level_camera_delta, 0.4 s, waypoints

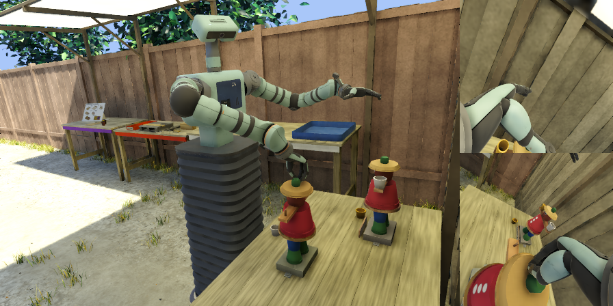R 200 399 974, 0 100 0, 96 0 27, 0, tips 16 38 100, 16 45 104, 4 43 103. L 532 174 1252, -24 26 -94, -97 0 25, 81, tips 13 28 93, 18 -105 96, 3 -106 94. Base. Camera 728, -2 28 96, 100 8 0

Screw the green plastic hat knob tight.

R499501499500500500549t496467504i501527501m500525502 L500500500t500500500i500498497m500500500 B500500500
